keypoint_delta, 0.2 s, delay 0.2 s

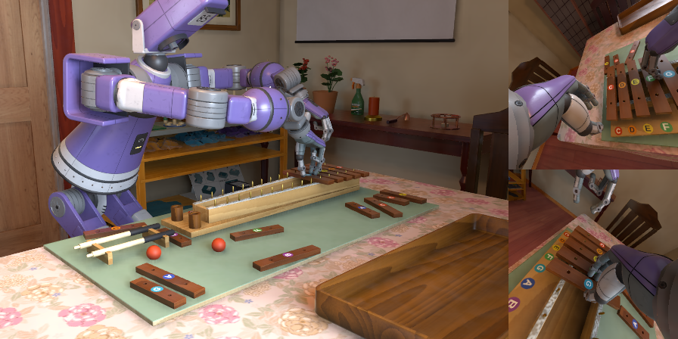R 164 358 1501, 0 100 0, 74 0 67, 28, tips 15 25 124, 24 68 125, 6 68 126, -10 44 56. L 204 296 1695, 0 100 0, -93 0 36, 36, tips 15 -22 124, 24 -73 125, 7 -72 125, -10 -40 66. Base. Camera 448, 0 23 97, 100 0 0

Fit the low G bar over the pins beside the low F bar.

R500495500496500497503500503t500498500i500501500m500503500r500499502 Lt500500500i500500500m500500500r500500500 B500500500
